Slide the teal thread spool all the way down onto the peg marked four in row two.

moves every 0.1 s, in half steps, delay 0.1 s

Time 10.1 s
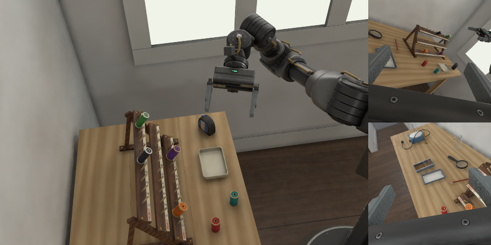C547 R520686428481531407402497519110e570711516 L595695289417507556550463578110e702726266

hold
R500496500 L500496500
R500488500e500490500 L500490500e500490500
R500478500e500478500 L500478500e500478500
R500468500e502466500 L500468500e502466500
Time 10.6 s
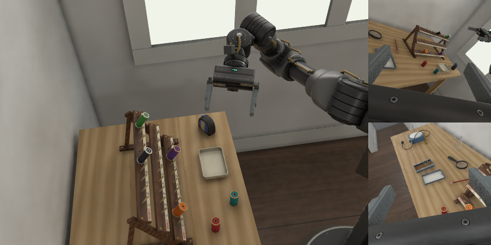C547 R520683428481531407402497519110e570709516 L595692289417507556550463578110e702724266

R502458500e500460500 L502458500e500460500
R502450500e496454500 L502450500e498454498
R500450500e496454500 L500450500e498454498
R500452500e498454500 L500452500e498454498
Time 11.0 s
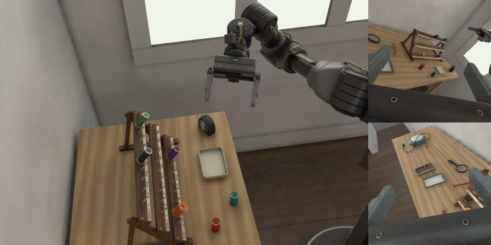C547 R520673428481531407402497519110e569699516 L595683289417507556550463578110e702714265

R500456500e500456500 L500456500e500456500
R500458500e502456500 L500456500e500456500
R500456500e502456500 L500456500e500456500
R500456500e500456500 L500456500e500456500
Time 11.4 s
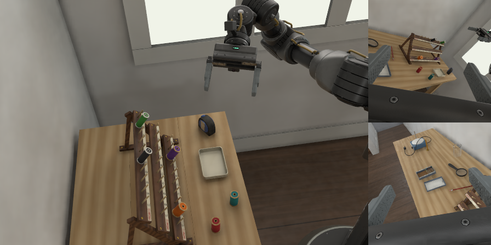C547 R520664428481531407402497519110e570690516 L595673289417507556550463578110e701705265

R500454500e500456500 L500456500e500456500
R500458500e500458500 L500458500e502458500
R500458500e500460500 L502458500e500458500
R500458500e500458500 L502458500e500458500
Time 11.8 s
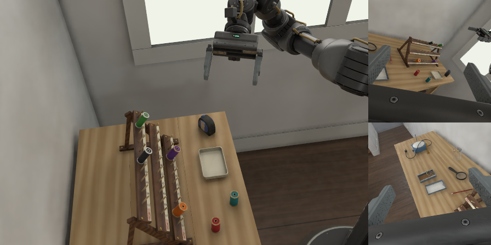C547 R520655428481531407402497519110e569681516 L595664289417507556550463578110e702696265

R502458500e502458500 L500460500e500458502
R502458500e502458500 L500458500e500456500
R500456500e500456500 L500456500e500456500
R500454500e500456500 L500454500e500454500
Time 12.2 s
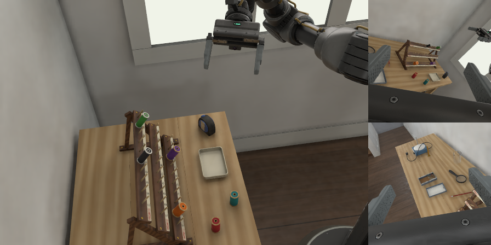C547 R520646428481531407402497519110e570672516 L595655289417507556550463578110e702687265

R500456500e500456500 L500456500e500456500
R500456500e500458500 L500456500e500456500
R500458500e502458500 L500458500e500458500
R500464500e504462500 L500464500e502462502
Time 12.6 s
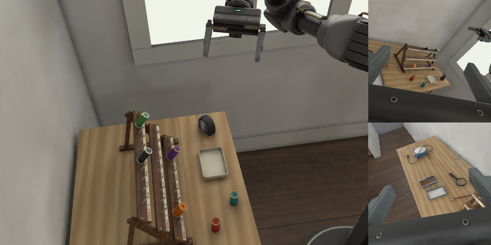C547 R520636428481531407402497519110e570662516 L595646289417507556550463578110e702677265

R500476500e506472500 L502476500e504470504
R500486500e504484500 L502486500
hold
hold
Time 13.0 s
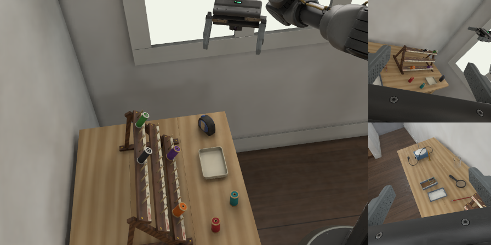C547 R520633428481531407402497519110e570658516 L596643289417507556550463578110e702673266

hold
hold
hold
R484520497504508496500
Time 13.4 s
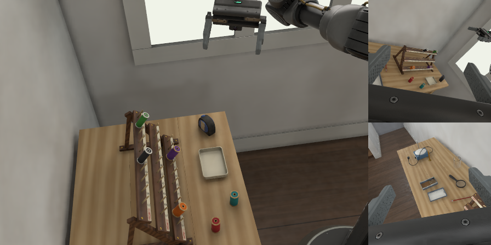C547 R520633428481531407402497519110e570658516 L595642289417507556550463578110e702673266

R463544491507516491500
R451572486513524485500
R447590484515528483500e490504495 L498500498
R453602485517532481500e489508493
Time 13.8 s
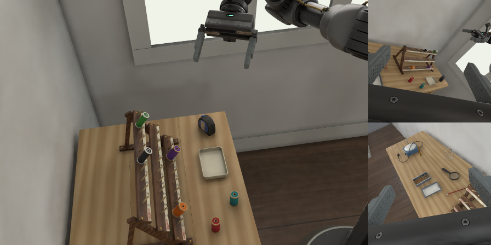C547 R511646425470540413406503534110e569658515 L596642289417507556550463578110e702673266

R463608487517532481493e494510494
R477608488517532481500e498510496
R485610487517532481488e496512496
R493612488517532483500e491510493
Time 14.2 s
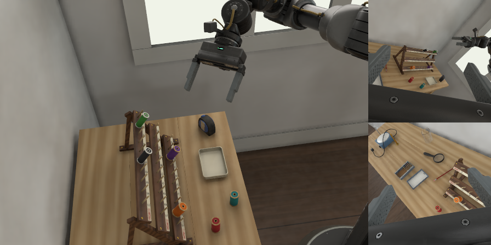C547 R504669423459554427417511555098e568661514 L595642289417507556550463578110e702673266

R499614490517532481495e485508491
R507614489517532481500e479506489
R513612491517532481494e471502486
R518610493517532481500e463500483
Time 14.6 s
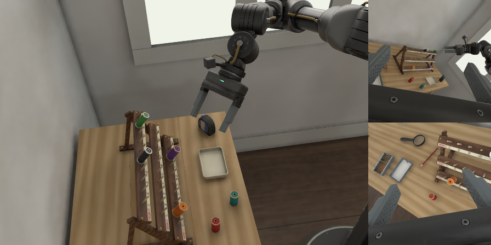C547 R505693420452568445434513574087e564663512 L595642289417507556550463578110e702673266

R522608492517532481495e450498480
R527610492517532481500e438492472
R528602494517530483495e429490467
R520570499511520487500e448488474
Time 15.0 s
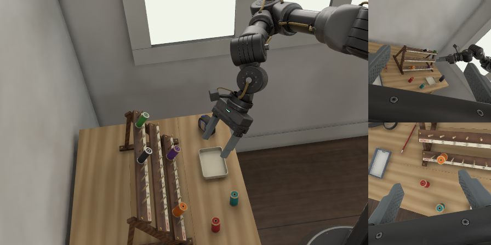C547 R510716419451580464454511588077e552662506 L595642289417507556550463578110e702673266

R512534501506510494500
R510518501504504496500
R503508510504504498500e472450498
R497506514504506500500e454398497
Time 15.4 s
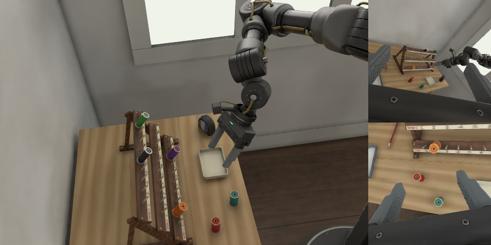C547 R512721420452583470460510591077e546657504 L595642289417507556550463578110e702673266

R502512502504504498500e428378479
R511522487502502496500e429410459
R511522487500504496500e449450462
R510518495502504496500e468480472 L500500500
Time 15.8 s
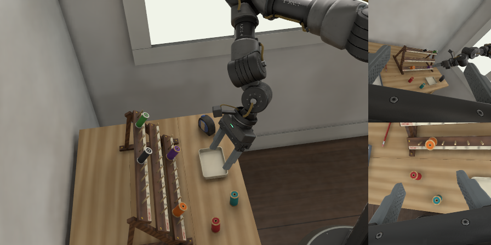C547 R513725419453584473463509592077e533638497 L595642289417507556550463578110e702673266

R508516501502504496500e478490478
R506514502502504498500
R506516502502506498500
R506516500502506498495
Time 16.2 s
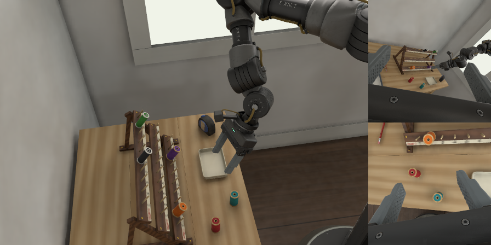C547 R515728419454585476466508594077e528636492 L596642289417507556550463578110e702673266

R514540499508512493500
R528574498513522487500e408504366
R540600497515528483500e406530332
R548608494515528481500e434564344
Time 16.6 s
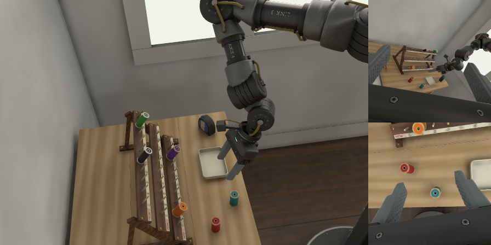C547 R520742419458590488480504598072e514638469 L596642289417507556550463579110e702673266

R542598495509518487500e472574398
R542588501e503578456
R536570505502502500500e511570489
R526550504e514554503
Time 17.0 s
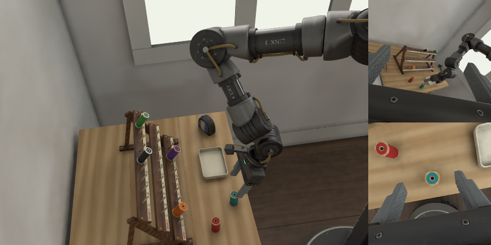C547 R529761418463593496488500599072e511654455 L595642289417507556550463578110e702673266

R514528499
R504512498
hold
hold
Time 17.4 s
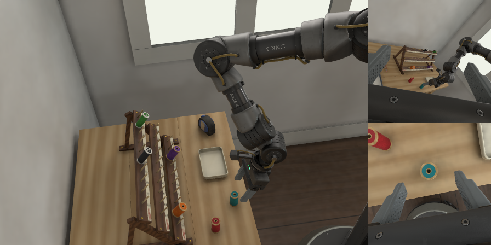C547 R530765418462593496488499599072e513658456 L595642289417507556550463578110e702673266

hold
hold
R494516498
R486534495500500500488
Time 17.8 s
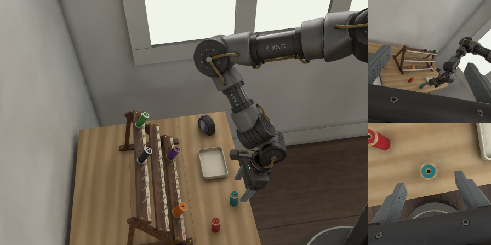C547 R530766418462593496488500599072e513658456 L596642289417507556550463578110e702673266

R482548495
R480550497500500500476
R482544499
R486536501
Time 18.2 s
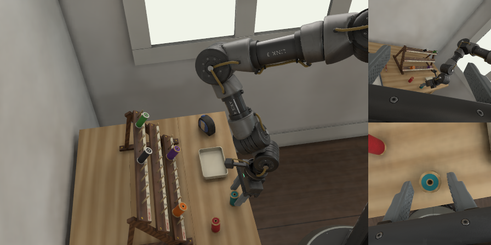C547 R526776418462593496488499599048e514663453 L595642289417507556550463578110e702673266

R490526499
R494518498
R496508500
hold
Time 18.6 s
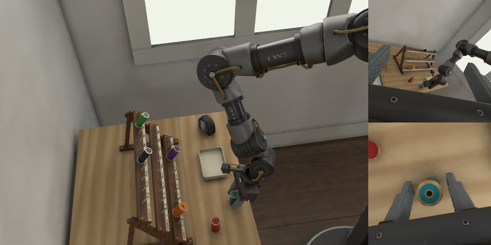C547 R524780417462593496488500599048e514665451 L595642289417507556550463578110e702673266

R500500500
hold
R500500500498500500460
R500500500500500500460
R500500500500500500460
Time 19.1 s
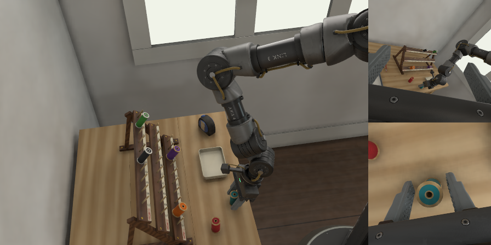C547 R524780417462593495488500599046e514665452 L595642289417507556550463578110e702673266

R500500498500500500460
hold
hold
R500496500
